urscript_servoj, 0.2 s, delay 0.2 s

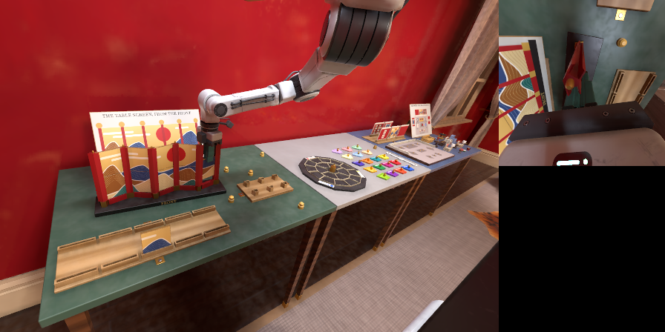R joints 39 67 -116 116 57 -79 -20, 731 125 145, 0 -1 -100, -96 -28 0, 4. Torso joints 600. Base. Camera -22 456 570, 72 -51 -47, -52 -85 13
servoj([0.6758, 1.1721, -2.0301, 2.0279, 0.9980, -1.3857, -0.3482])
rq_move(244)
set_torso([0.600])
set_base([0.000, 0.000, 0.0000])

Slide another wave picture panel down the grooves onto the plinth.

servoj([0.6749, 1.1717, -2.0290, 2.0255, 0.9985, -1.3846, -0.3492])
rq_move(212)
